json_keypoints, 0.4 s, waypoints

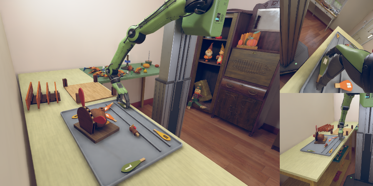R -210 -367 28, 1 -1 -100, 100 10 1, 96, tips 15 -12 123, 24 106 124, 6 106 125, -10 40 66. Base. Camera 621 -870 495, -73 57 -37, 59 80 6
{"arm": {"points": [-211.2, -365.8, 147.9, -267.4, -372.2, 27.2, -151.9, -361.1, 28.6], "thumb": [15.2, -11.9, 123.1], "index": [23.7, 105.7, 124.3], "middle": [6.2, 106.4, 125.3], "ring": [-9.8, 40.3, 66.0]}, "base": [0.0, 0.0, 0.000]}

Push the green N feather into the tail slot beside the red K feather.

{"arm": {"points": [-211.2, -363.8, 139.4, -266.7, -372.9, 18.7, -151.7, -361.6, 20.2], "thumb": [15.2, -11.1, 123.5], "index": [23.7, 103.9, 125.2], "middle": [6.2, 104.4, 125.3], "ring": [-9.8, 40.2, 65.7]}}
